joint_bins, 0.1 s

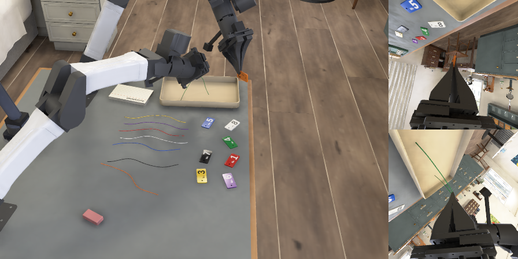R joints 57 62 40 17 86 38, 413 307 96, 43 77 -47, -52 64 57, 0. L joints -12 27 76 48 50 -48, 544 319 134, 50 -55 -67, 73 68 0, 2. Camera 639 -766 795, -16 75 -64, 98 21 1

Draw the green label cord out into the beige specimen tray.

128 129 128 128 128 128 0 128 128 128 128 128 128 0
